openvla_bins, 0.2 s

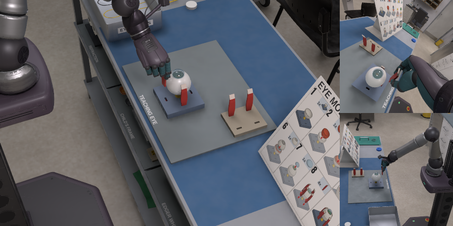R -19 -117 1627, 16 58 80, 50 65 -57, 8, tips 15 30 124, 15 61 125, 7 45 62, -10 43 56, -22 42 51. Base. Camera 1295, -1 -66 -75

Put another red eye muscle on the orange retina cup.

127 140 148 129 137 138 0 128 128 128 128 128 128 128 128 128 128 128 128 128 128 128 128 128 128
